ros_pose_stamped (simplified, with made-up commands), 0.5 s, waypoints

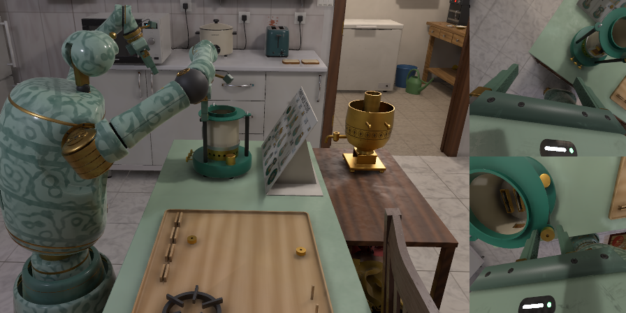R 527 53 232, 0 0 -100, -36 -93 0, 34. L 415 342 346, 42 0 -91, -1 -100 0, 110. Base. Camera 75 -1283 705, 36 84 -41, 92 -39 1
right_pose: {position: {x: 0.5267, y: 0.0531, z: 0.2317}, orientation: {x: -0.983, y: 0.185, z: -0.002, w: 0.001}}
right_gripper: {position: 0.0342}
left_pose: {position: {x: 0.4148, y: 0.3419, z: 0.3462}, orientation: {x: 0.976, y: -0.005, z: 0.216, w: 0.000}}
left_gripper: {position: 0.1100}
base: {forward: 0.0000, left: 0.0000, turn_left: 0.000}

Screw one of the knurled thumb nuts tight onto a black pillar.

right_pose: {position: {x: 0.5266, y: 0.0538, z: 0.2313}, orientation: {x: -0.983, y: 0.184, z: -0.001, w: 0.001}}
right_gripper: {position: 0.0002}
left_pose: {position: {x: 0.4149, y: 0.3420, z: 0.3461}, orientation: {x: 0.976, y: -0.005, z: 0.216, w: 0.000}}
base: {forward: -0.0001, left: -0.0002, turn_left: 0.000}
